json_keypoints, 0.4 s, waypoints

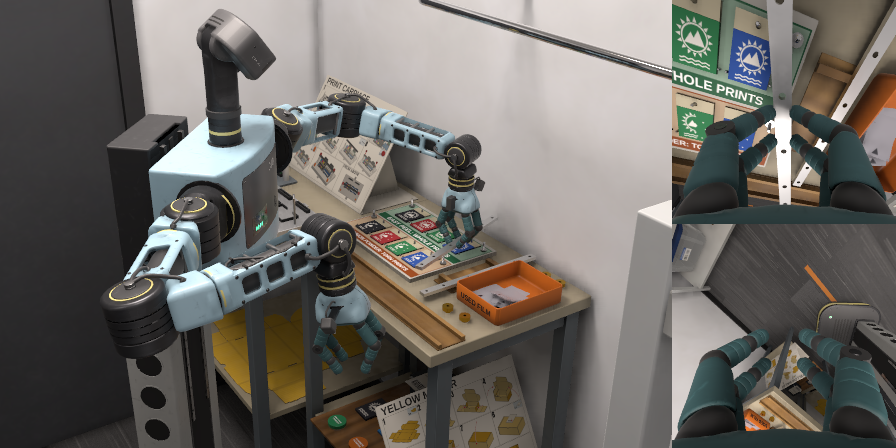R 364 -298 191, 17 0 -98, -98 0 -17, 30, tips 19 -23 131, 19 23 131, -19 23 131, -19 -23 131. L 456 417 63, 1 0 -100, 88 -47 1, 11, tips 19 12 130, 19 -15 131, -19 -14 131, -19 13 130. Base. Camera 636 -1456 1018, -22 87 -44, 97 24 -2
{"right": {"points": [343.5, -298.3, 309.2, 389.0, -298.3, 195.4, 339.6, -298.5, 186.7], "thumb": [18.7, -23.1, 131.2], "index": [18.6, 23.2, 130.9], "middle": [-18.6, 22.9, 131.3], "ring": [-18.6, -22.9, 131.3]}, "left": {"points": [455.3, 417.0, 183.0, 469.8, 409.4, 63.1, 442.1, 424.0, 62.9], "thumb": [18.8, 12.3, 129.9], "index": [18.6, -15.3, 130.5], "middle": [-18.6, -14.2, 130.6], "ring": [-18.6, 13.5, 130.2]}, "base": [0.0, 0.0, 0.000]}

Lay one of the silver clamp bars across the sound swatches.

{"right": {"points": [343.5, -298.5, 309.2, 389.1, -298.2, 195.4, 339.5, -298.4, 186.7], "thumb": [18.7, -23.0, 131.1], "index": [18.6, 23.9, 131.5], "middle": [-18.6, 22.9, 131.2], "ring": [-18.6, -23.5, 130.6]}, "left": {"points": [420.9, 467.6, 185.2, 431.2, 467.7, 65.2, 411.2, 467.6, 65.1], "thumb": [18.6, -8.8, 119.6], "index": [18.6, 16.7, 112.1], "middle": [-18.6, 18.3, 110.9], "ring": [-18.6, -17.4, 111.6]}, "base": [0.2, 0.2, -0.001]}
